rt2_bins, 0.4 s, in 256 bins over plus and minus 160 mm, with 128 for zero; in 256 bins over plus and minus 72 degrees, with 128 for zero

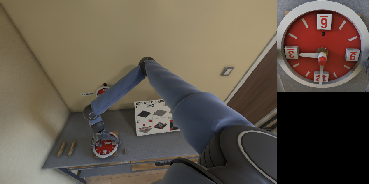R 558 1 35, 0 0 -100, 44 90 0, 152, tips 0 -105 168, 15 101 171, -15 101 171. Base. Camera 127 -47 839, 67 -38 -63, -49 -87 0

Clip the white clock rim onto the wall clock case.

0 129 128 143 128 128 128 0 128 128 128 128 128 128 128 128 128 128 128 128
